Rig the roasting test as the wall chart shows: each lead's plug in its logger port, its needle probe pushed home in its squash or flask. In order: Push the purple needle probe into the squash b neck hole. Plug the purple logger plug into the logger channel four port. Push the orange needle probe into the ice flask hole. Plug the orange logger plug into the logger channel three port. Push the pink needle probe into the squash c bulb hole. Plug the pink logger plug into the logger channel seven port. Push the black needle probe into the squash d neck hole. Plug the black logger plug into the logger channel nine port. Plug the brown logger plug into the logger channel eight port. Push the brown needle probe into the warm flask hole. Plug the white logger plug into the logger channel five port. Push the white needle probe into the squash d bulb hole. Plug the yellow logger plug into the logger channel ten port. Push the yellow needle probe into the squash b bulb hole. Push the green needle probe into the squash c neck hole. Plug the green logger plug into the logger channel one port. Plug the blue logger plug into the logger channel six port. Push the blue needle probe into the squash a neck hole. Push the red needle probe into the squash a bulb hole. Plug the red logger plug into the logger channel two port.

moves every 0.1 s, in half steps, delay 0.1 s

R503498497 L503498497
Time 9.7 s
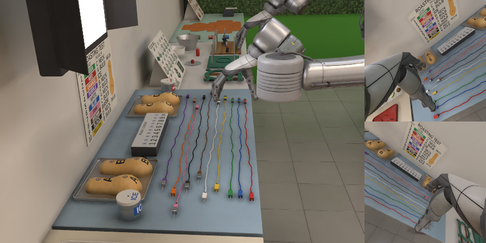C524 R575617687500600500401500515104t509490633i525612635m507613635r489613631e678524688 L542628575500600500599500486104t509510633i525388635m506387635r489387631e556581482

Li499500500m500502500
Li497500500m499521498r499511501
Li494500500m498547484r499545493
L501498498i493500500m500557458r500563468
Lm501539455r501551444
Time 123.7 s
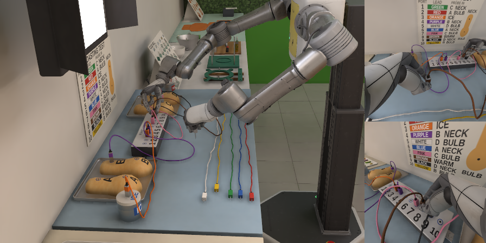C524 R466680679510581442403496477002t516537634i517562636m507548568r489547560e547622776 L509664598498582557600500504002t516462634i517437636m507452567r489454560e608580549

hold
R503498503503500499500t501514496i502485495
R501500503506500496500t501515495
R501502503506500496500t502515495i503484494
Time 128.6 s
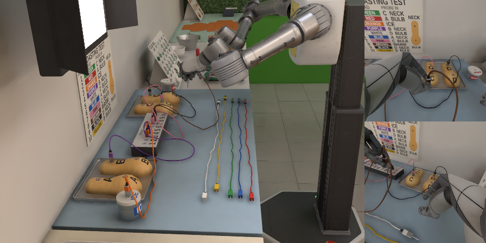C524 R527670758497589455400500508012t515530634i516571635m507547580r489543571e602610849 L505656714491582557599500515002t516462634i518437635m507452567r489454560e541612598

R538526593504508500500 L497488610t504483494i502515494e459516615
R529520571502506501500 L496488607500496500500t504482493i503518493e466508615
R519514546502504501500 L492490606t504480493i503520492e473504614
R511506521 L484492605t504478492i504522491e480500612
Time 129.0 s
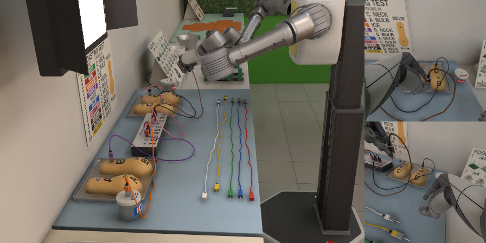C524 R534675777494590458401500513012t515530634i516571635m507547580r489543571e620602856 L504654741491582556598499517001t517461634i517437635m507452567r489454560e531615628

L474494604501496503500e485498608
L465494600e492496606
L458496595e498492604
L449496592502498501500e503492599
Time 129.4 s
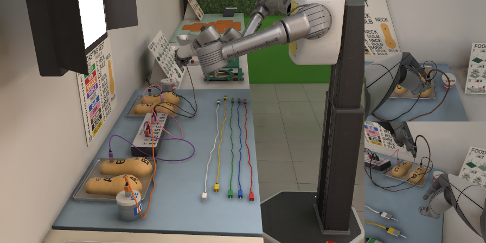C524 R534676778494591458401500513012t515530634i516571635m507547580r489543571e621602856 L497653763489582556598500519000t517461634i519437636m507452567r489454560e529613651

L443498590e508490599
L439498588502496501500e515488604
L441500585e521488604
L448514577e529496599
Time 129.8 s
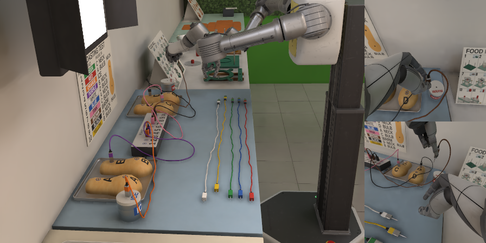C524 R534676778494591458401500513012t515530634i516571635m507547580r489543571e621602856 L486654781489583555598499521000t517461634i519437636m507452567r489454560e530611667

L458530561e534508587
L475536533e528516557
L490534509503498503500
L497520497
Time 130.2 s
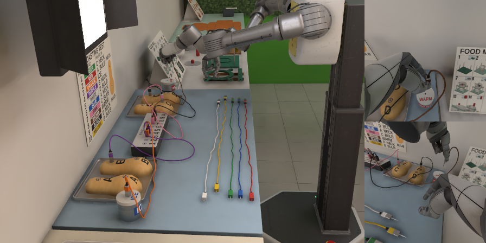C524 R534676778494591458401500513012t515530634i516571635m507547580r489543571e621602856 L479660793489582555598499521000t517461634i519437636m507452567r489454560e536612684

Lt505482493i502519492
Lt504489497i500513496
Lt505491498i500510497
Lt504491498
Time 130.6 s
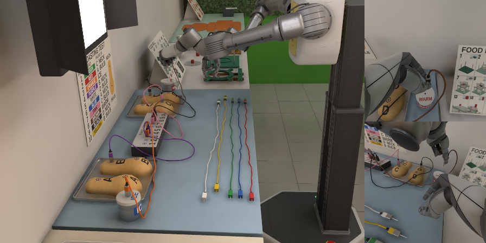C524 R534676777494591458401500513012t515530634i516571635m507547580r489543571e621602856 L478662792488582556598500521001t517462634i517437636m507452567r489454560e537614684

Lt505490497
R501498496 L500496494t505490497
R500498494 L501496492t505490497
L501496492t505490497
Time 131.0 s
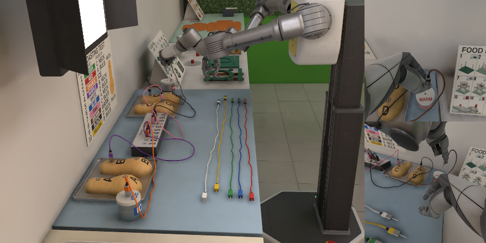C524 R534676777494591458401500513012t515530634i516571635m507547580r489543571e621602856 L478662792488582556598500521002t517462634i517436636m507452567r489454560e537614684

Lt505490497
Lt505490497
Lt505490497
L503498497t505490497
L503506497t505490497
L504516495502500501500t505490497
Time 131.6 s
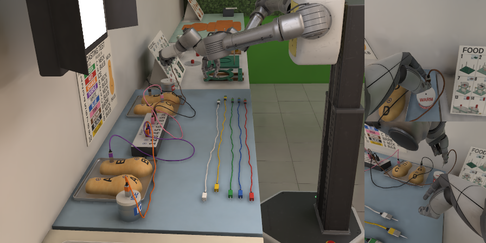C524 R534676777494591458401500513012t515530634i516571635m507547580r489543571e620602856 L478662792488582556598500521002t517462634i517436636m507452567r489454560e537614683

L506530496506500500500t505490497
L507540494508500501500t505490497
L507534494506500500500t505490497
L504524495t505490497
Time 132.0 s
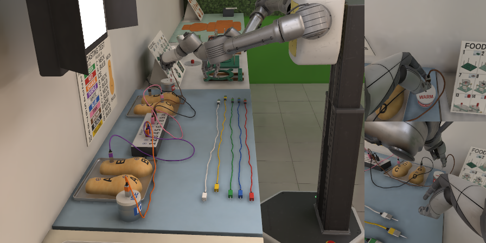C524 R534676777494591458401500513012t515530634i516571635m507547580r489543571e620602856 L479668791488580559598500521002t517462634i517436636m507452567r489454560e538619683

L503510497t505490497
Lt505490497
Lt505490497
Lt505490497
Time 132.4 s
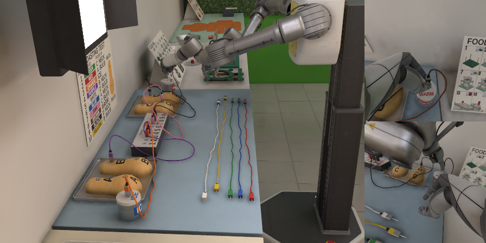C524 R534676777494591458401500513012t515530634i516571635m507547580r489543571e620602856 L479671791488579560598499521002t517462634i517436636m507452567r489454560e539621682

Lt505490497
L501500498t505490497
L499504497t505490497e504496508
L500510496t505490497
L501512496t505490497
L503514497501500498500t505490497
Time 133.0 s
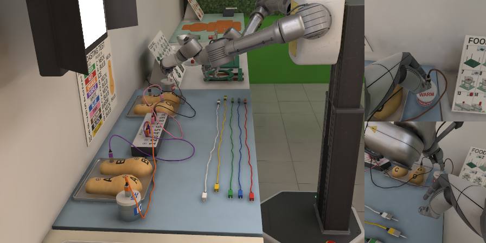C524 R534676777494591458401500513012t515530634i516571635m507547580r489543571e620602856 L478673791488579560598499521001t517462634i517436636m507452567r489454560e540621683

L503514497t505491497e503498510
L503508497t505491497e502496507
Lt505488496i501513495e504498508
Lt505489497i501511496
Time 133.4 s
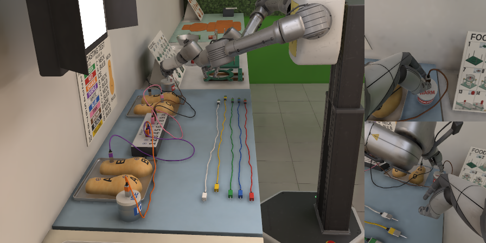C524 R534676777494591458401500513012t515530634i516571635m507547580r489543571e620602856 L479676791488579560598498521002t517462634i517436636m507452567r489454560e540621683

Lt505490497i501510497
Lt505490497
Lt505490497
Lt505491497
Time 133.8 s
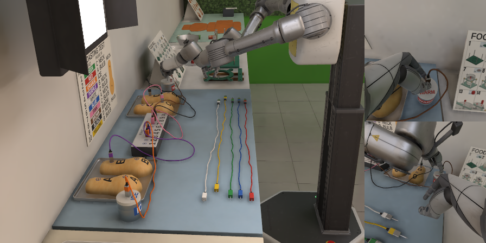C524 R534676777494591458401500513012t515530634i516571635m507547580r489543571e620602856 L479676791488579560598498521002t517462634i517436636m507452567r489454560e540621683

L503498499t505491497
Lt505491497
Lt505491497
Lt505491498
Lt505491498
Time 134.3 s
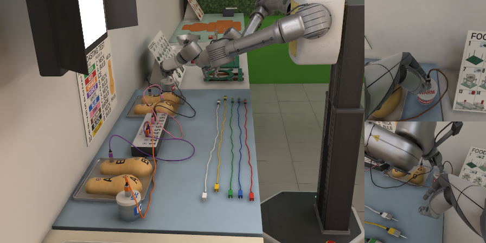C524 R534676777494591458401500513012t515530634i516571635m507547580r489543571e620602856 L479676791488579560598498521002t517462634i517436636m507452567r489454560e540621684

Lt505486496i502515495m500500501r500500501
L503498497t506480493i504520492
L503500497t506480493
L503504497t506480493i504521492e502496507
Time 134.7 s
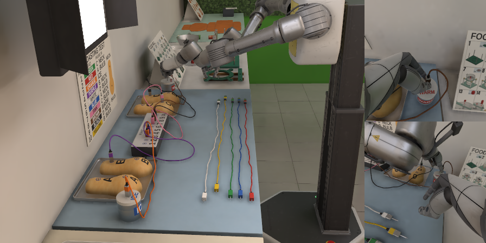C524 R534676777494591458401500513012t515530634i516571635m507547580r489543571e620602856 L479676791488579560598498521001t517461634i517437636m507452568r489454561e540621683

L503508497t506480493r500500499e501494509
L501510498t506481493i501522491e502494511
L501512498t506479492i500525489e504496512
L501516498t507475490i503528487e504496512
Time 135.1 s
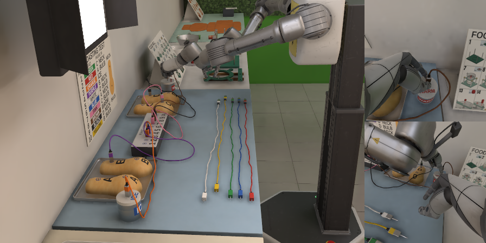C524 R534676777494591458401500513012t515530634i516571635m507547580r489543571e620602856 L479677791488579560598498521000t517460634i520437636m507452568r489454560e540620684

L503518499500500500500t508471487i505532484e506500513
L503518499t508467484i505535481e506498513
L503512497t509463481i509538479e505496510
Lt509459477i509541475m500500499
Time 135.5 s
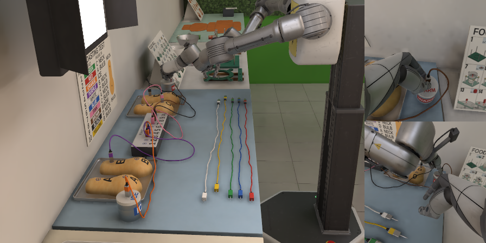C524 R534676777494591458401500513012t515530634i516571635m507547580r489543571e620602856 L479680791488579560598499521000t517460634i517437636m507452568r489454560e539618685

L503508499
L503502499t509460478
L501500498
hold
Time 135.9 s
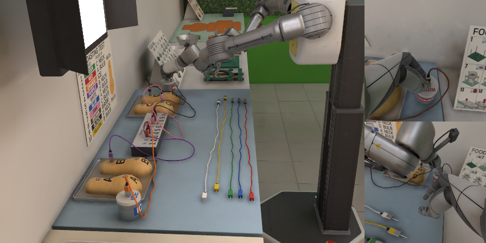C524 R534676777494591458401500513012t515530634i516571635m507547580r489543571e620602856 L479680791488579560598499521000t517460634i517437636m507452567r489454560e539618685

L503500497
hold
hold
Lt505477490i504525489
L501498498t500498499i500503499
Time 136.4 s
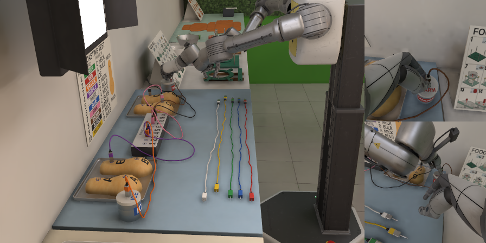C524 R534676777494591458401500513012t515530634i516571635m507547580r489543571e620602856 L479680791488579560598499521000t517460634i517437636m507452567r489454560e539618685

Lt500501500i499499500
L503496499
L503496497i499499500
L501492496t500500499
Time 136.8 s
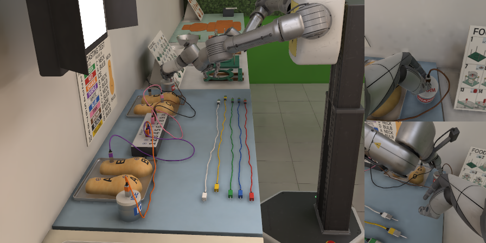C524 R534676777494591458401500513012t515530634i516571635m507547580r489543571e620602856 L479679791488579560598499521003t516462634i517435636m507452567r489454560e539618685

R502498494503500499500 L503480491t499503499i499496499
R503500493504500500500 L507464481t499508500i500493499m500501505r500502505
R503500491506500500500 L507442470i500494500m500501504e473466464
R503500491507500498500 L512428462t499504501i499498500m499501508r500501507e466452453
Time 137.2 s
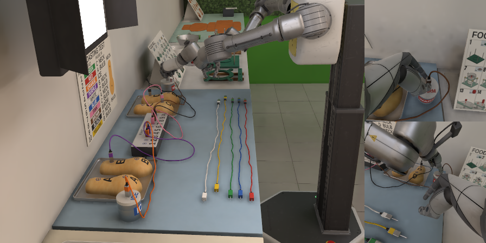C524 R534676777495591460401500513012t515530634i516571635m507547580r489543571e619603855 L479675789488579560598499522011t516468634i517429635m507453570r489455563e535614679

R504500489509500499500 L527434446494502500500i500501500m499500507r500501506e465452444
R505502487513500499500 L542450433487502500500i500502500m500500503r500501505e469454439
R504502484515500499500 L555466420482504497500m500500502r500501503e473456435
R504502482516500497500 L564482413478504496500m500500502e479460437
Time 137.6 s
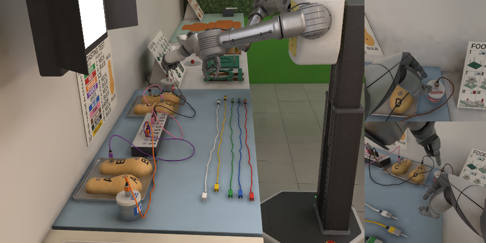C524 R535677775495594465401500513012t515530634i516571635m507547580r489543571e617604855 L484663779487581557598500521013t515470634i517428635m507453577r489456570e530606669

R504504482518500498500 L570490411475504497500r500500501e484464441
R504502482518500498500 L570490411475506497500m500500502e487464444
R505504481518500498500 L570492409475506497500m500500502e490466447
R505502481518500498500 L568492408475504497500e492462452
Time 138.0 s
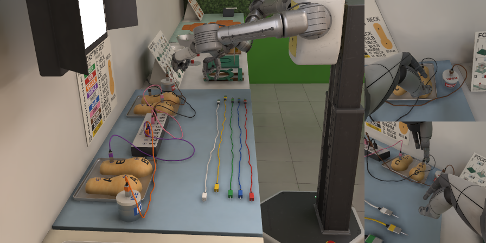C524 R535678772497597477401500513012t515530634i516571635m507547580r489543571e610607853 L498661760490589544598502518013t515470634i517429636m507453578r489457571e526599656

R504504482518500496500 L565494407474504497500e495462457
R504504482518500496500 L558496402473504498500e497466452
R505504481518500498500 L545496397473504498500e499466446
R505502481518500498500 L534500393474504497500e501468445
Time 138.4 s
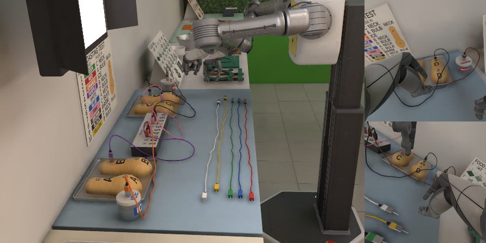C524 R536679770499599489401500513012t515530634i516571635m507547580r489543571e603611849 L510660740491595529599505515013t515470634i517429636m507453580r489457571e524591645

R504502482518500498500 L522502389474504497500e504468437
R504504482518500498500 L512506387475504497500e506470432
R505506481518500498500 L504506386475504497500e510470427
R503504480518500498500 L501504387475504499500e513466430
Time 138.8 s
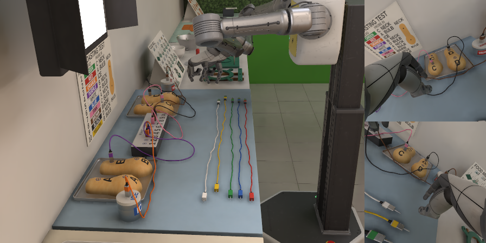C524 R537680766500600503401500513012t515530634i516571635m507547580r489543571e593617843 L515661714493599510599506510013t515470634i517429635m507453580r489457571e526584627

R504504482518500496500 L502506386475504499500e519474432
R506504483518500496500 L502508386475504499500e521476431
R504504482518500498500 L502508386475504497500e526478431
R504506482518500498500 L501508387475504497500e528476431
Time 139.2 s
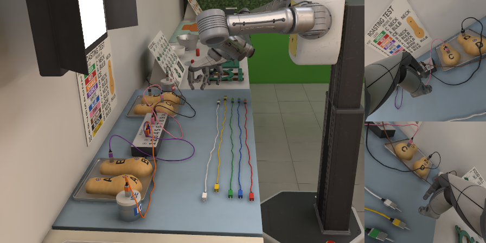C524 R537681764502599514401500513012t515530634i516571635m507547580r489543571e587620838 L515662693493600496599507507013t515470634i517429636m507453580r489457571e529579616

R504504482518500498500 L501506387475504499500e531480435
R504504482518500498500 L501506389475502499500e531480439
R504504482518500498500 L503508390477502498500e536480439
R504504482518500498500 L503508390477504498500
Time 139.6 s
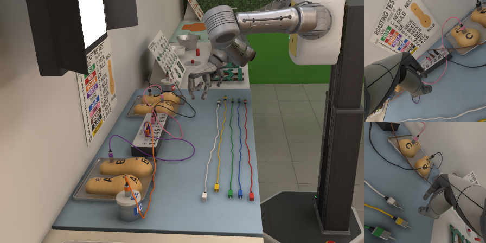C524 R538682761504596526401500513012t515530634i516571635m507547580r489543571e579624831 L515663669493597479600507503013t515470634i517429635m507453580r489457571e535575601

R506506483518500498500 L503508388475504499500
R506506483518500498500 L503508388475504499500e543488443
R504506482518500498500e461502456 L503508390477504500500e549498437
R504506482518500496500e449482453 L500506391477504500500e557510434
